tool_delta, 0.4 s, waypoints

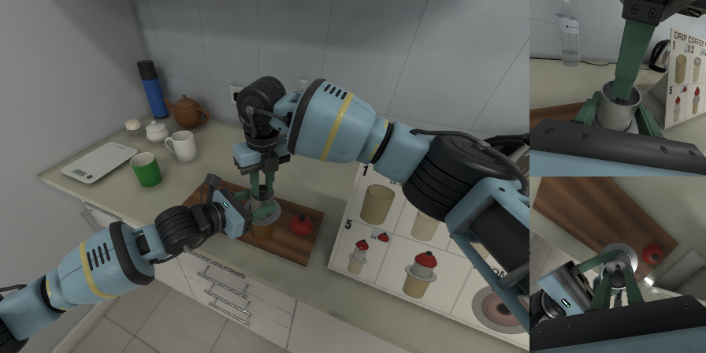R -6 379 398, -1 100 -1, 90 1 44, 23. L -6 421 399, 77 24 60, 61 1 -79, 57. Base. Camera 1440, 0 65 76, 100 0 0

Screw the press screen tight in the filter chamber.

R500500500499501601477 L500500499500500500490
